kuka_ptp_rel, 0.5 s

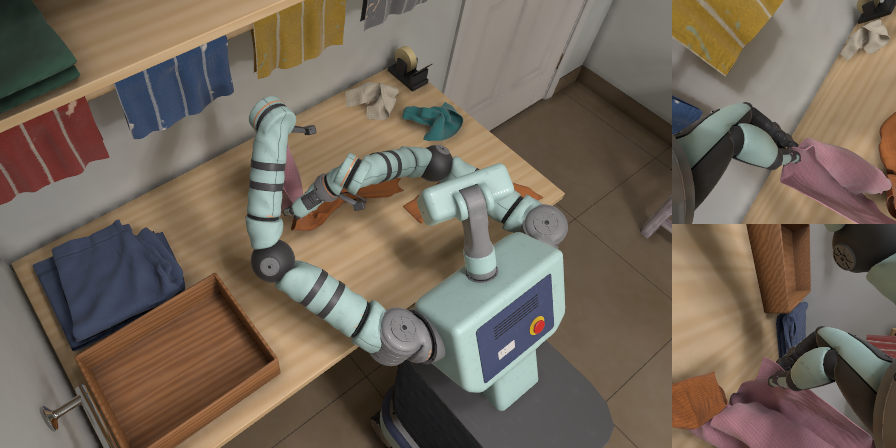R joints 123 13 -48 79 88 -89 9, 558 225 949, 59 5 -80, -8 100 0, 0, tips 12 31 106, 18 40 105, 3 43 107. L joints 127 59 -40 70 123 -127 63, 666 199 1078, 2 -1 -100, -94 34 -2, 0, tips 13 -30 105, 18 -41 105, 3 -39 106. Torso joints 42. Base. Camera -122 626 2052, 44 -34 -83, -60 -80 2

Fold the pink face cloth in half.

R: PTP_REL {A1 6.59, A2 3.81, A3 2.62, A4 -0.95, A5 18.38, A6 -10.22, A7 13.33}
L: PTP_REL {A1 -2.06, A2 -3.45, A3 5.30, A4 -6.71, A5 3.41, A6 0.59, A7 -17.19}
